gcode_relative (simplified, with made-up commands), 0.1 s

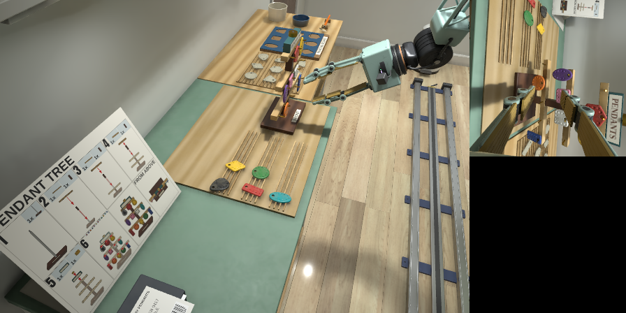R 806 -330 1028, 81 29 -51, 52 4 85, 64. Base. Camera 479 644 1656, 40 -61 -68, -84 -55 0

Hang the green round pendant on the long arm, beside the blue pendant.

G91 G1 X-1.9 Y17.3 Z-2.4 A-0.5 B3.8 C1.0 S63.7
